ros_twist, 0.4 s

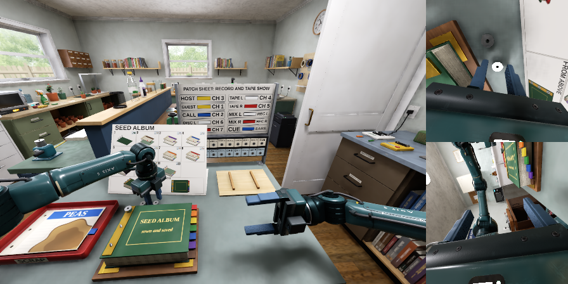R 370 -109 149, -3 100 -6, -1 -6 -100, 96. L 549 202 27, 1 -2 -100, 86 -51 1, 34. Base. Camera 121 -4 475, 90 -4 -43, -4 -100 0

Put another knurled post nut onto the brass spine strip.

right_twist: {linear: {x: 0.000, y: 0.000, z: 0.000}, angular: {x: 0.00, y: 0.00, z: 0.00}}
right_gripper: {position: 0.096}
left_twist: {linear: {x: 0.001, y: 0.001, z: -0.030}, angular: {x: 0.00, y: 0.00, z: 0.00}}
left_gripper: {position: 0.034}
cmd_vel: {linear: {x: 0.000, y: 0.000}, angular: {z: 0.000}}
